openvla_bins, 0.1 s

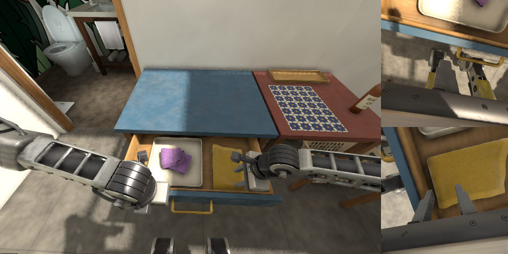R 173 184 525, -25 50 83, 8 -84 53, 40. L -109 219 435, 1 58 82, 100 3 -3, 0. Base. Head 0 50. Camera 624, 0 -64 -77

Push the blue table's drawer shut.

133 118 116 128 128 128 123 128 128 128 128 128 128 1 128 128 128 128 128
